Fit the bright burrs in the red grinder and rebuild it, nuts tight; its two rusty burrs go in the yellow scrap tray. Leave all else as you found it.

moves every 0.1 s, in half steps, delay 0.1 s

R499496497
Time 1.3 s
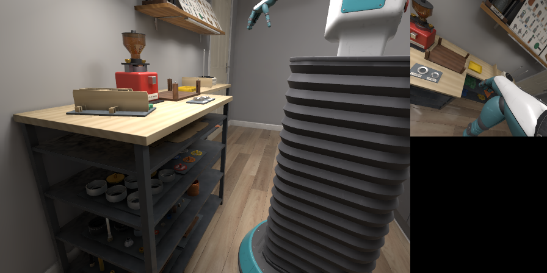C519 R575448566500600500421500562096t515488623i521606624m504606625r487607622l472604602e659370513

R499490497
R499476497e506484502
R500458496e505466504
R499442497e504450501
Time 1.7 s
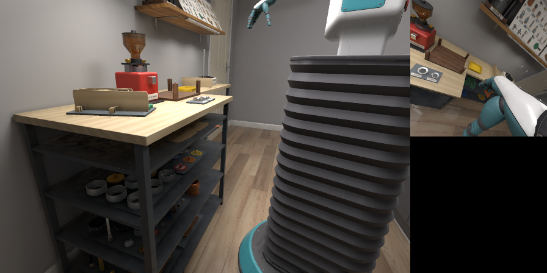C519 R575445566500600500421500562096t515488623i521606624m504606625r487607622l472604602e659369512

R499442497e496446499
R497446497e496450499
R496452499e500456504
R496466499e509468516
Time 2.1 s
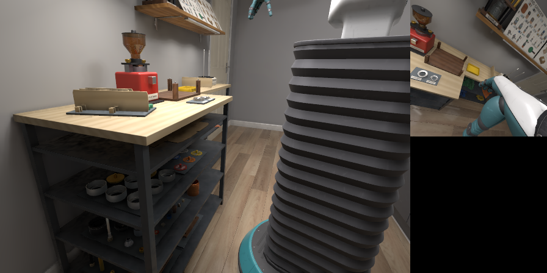C519 R575434566500600500421500562096t515488623i521606624m504606625r487607622l472604602e658358510

R498484499
hold
hold
hold
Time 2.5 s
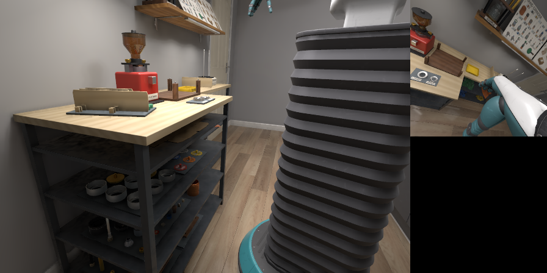C519 R575432566500600500421500562096t515488623i521606624m504606625r487607622l472604602e658353512

hold
hold
hold
R502494501
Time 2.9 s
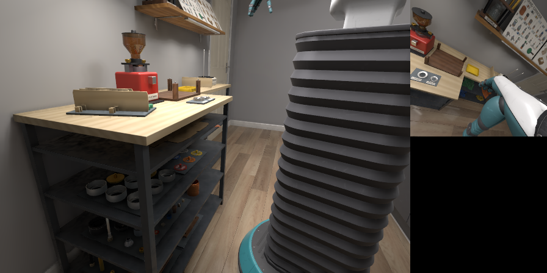C519 R575432566500600500421500562096t515488623i521606624m504606625r487607622l472604602e658353512

R507490505502500501500
R511488510
R516486514504500501500
R518482520504500501500
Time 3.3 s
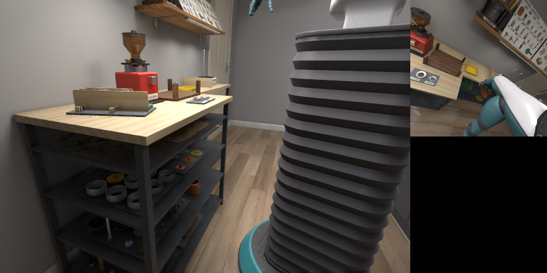C519 R577430568499600501421499562096t515488623i521606624m504606625r487607622l472604602e661354513

R523480524506502502500
R528478527506502502500
R533480531508502501500
R537480537508502501500
